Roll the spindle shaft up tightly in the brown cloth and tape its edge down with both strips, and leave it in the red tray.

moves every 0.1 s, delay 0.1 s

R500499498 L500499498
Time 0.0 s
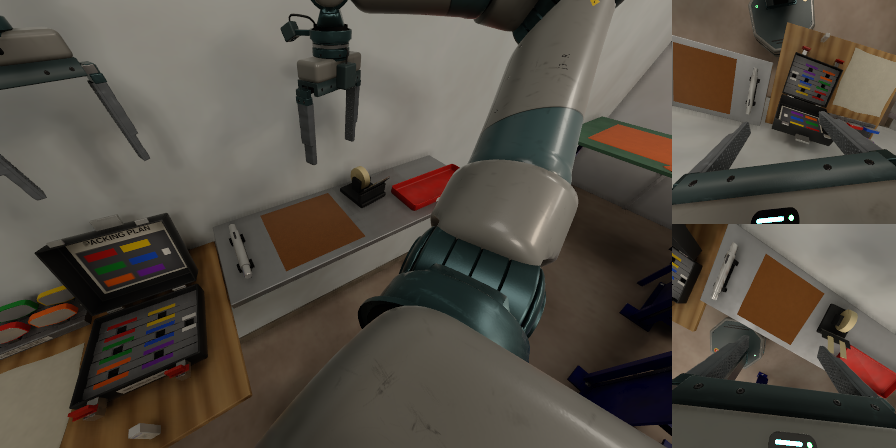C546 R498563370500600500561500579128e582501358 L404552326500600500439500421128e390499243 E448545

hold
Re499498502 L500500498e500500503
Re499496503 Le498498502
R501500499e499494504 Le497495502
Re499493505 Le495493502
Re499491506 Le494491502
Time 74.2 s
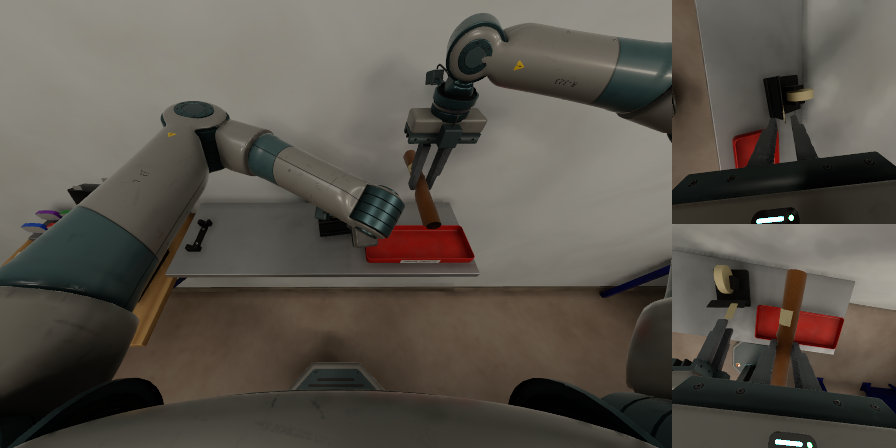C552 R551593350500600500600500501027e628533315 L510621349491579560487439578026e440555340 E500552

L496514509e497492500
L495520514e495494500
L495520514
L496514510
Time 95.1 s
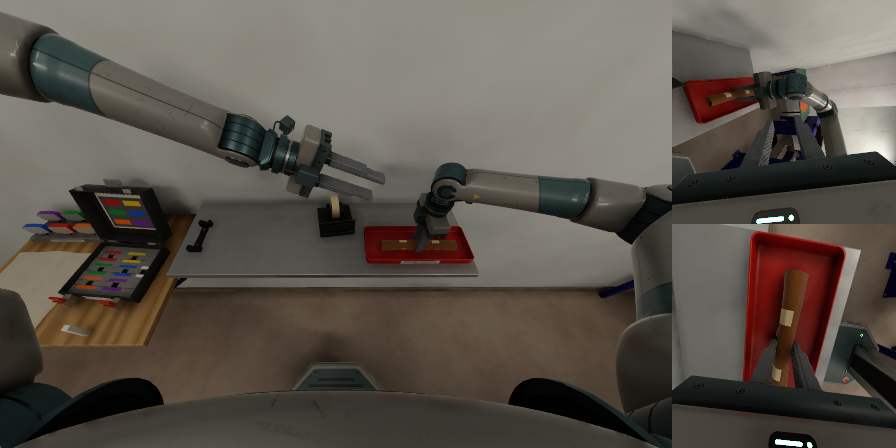C552 R567655349500600500501500400027e638570306 L522581336592540501540408500038e388512318 E500552

hold
hold
hold
R500498499
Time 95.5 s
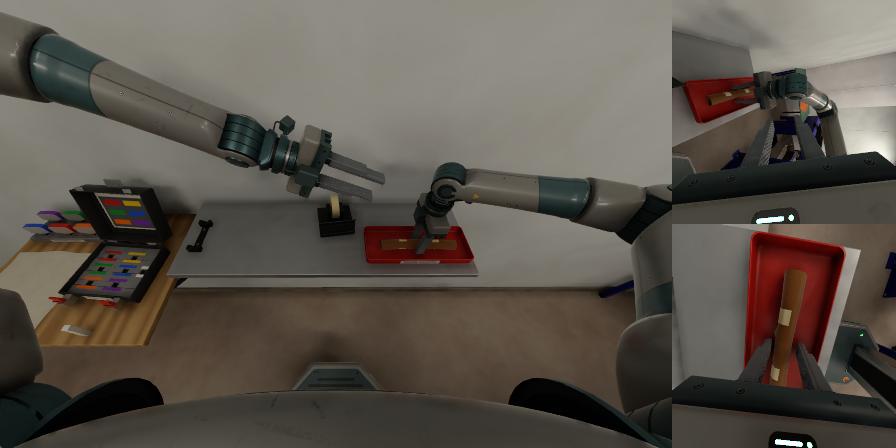C552 R566655349500600500501500400046e638570306 L522581336592540501540408500038e388512318 E500552

R500483498
R499462498
R499444498
R499434499
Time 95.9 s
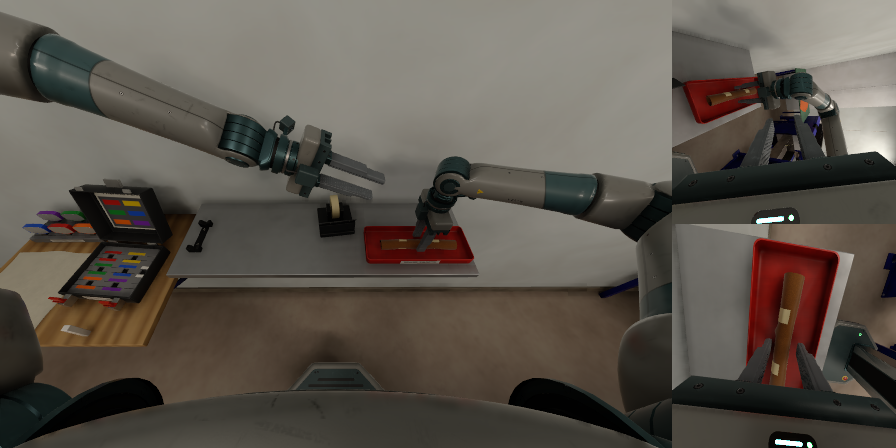C552 R566646349500600500501500400046e639566306 L522581336592540501540408500038e388512318 E500552

R500434498
R500437499
R499451498e500474503
R499465499e499481503
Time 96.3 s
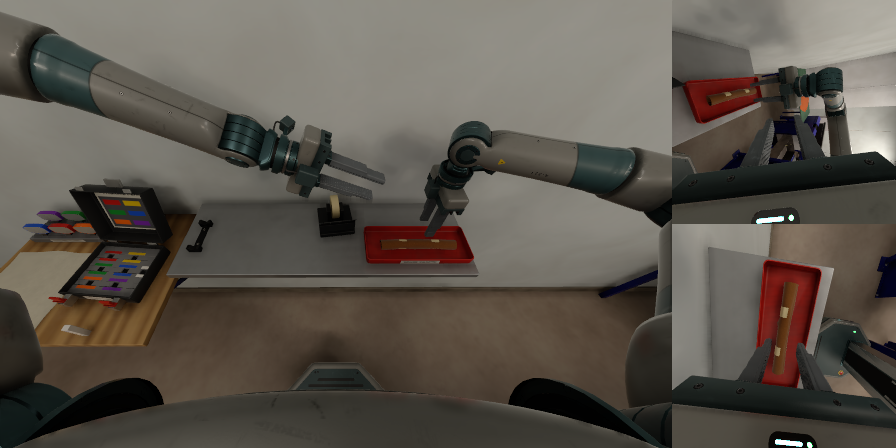C552 R566627349500600500501500400046e640557306 L522581336592540501540408500038e389512318 E500552

R499480499
hold
hold
hold
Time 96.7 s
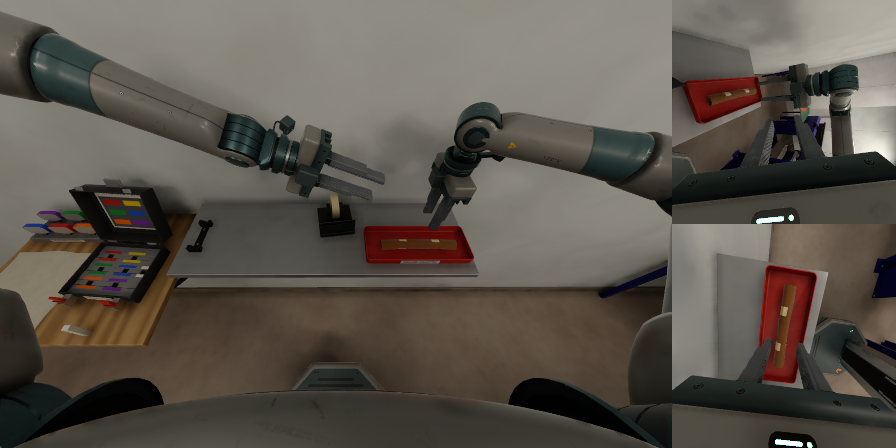C552 R566622349500600500501500400046e640554306 L522581336592540501540408500038e389512318 E500552

hold
hold
hold
hold
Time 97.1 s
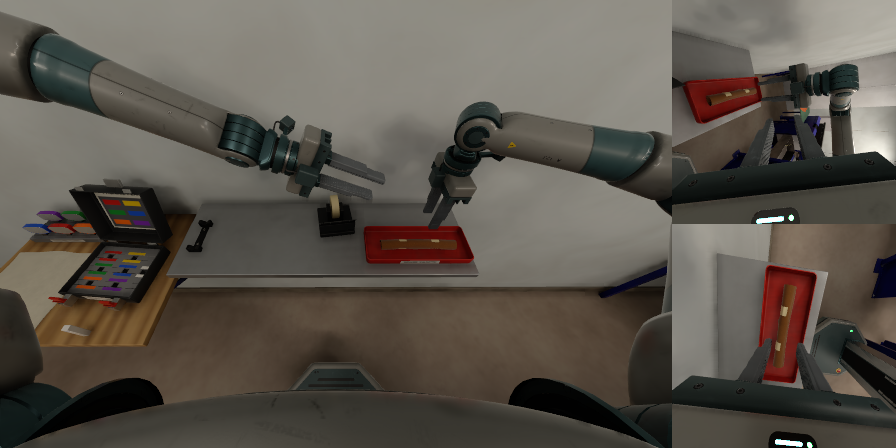C552 R566622349500600500501500400046e640554306 L522581336592540501540408500038e389512318 E500552

hold
hold
hold
hold
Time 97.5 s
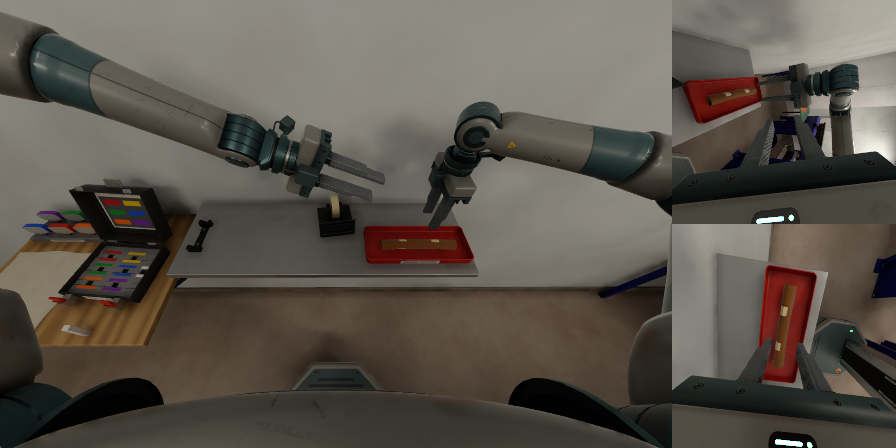C552 R566622349500600500501500400046e640554306 L522581336592540501540408500038e388512318 E500552

done
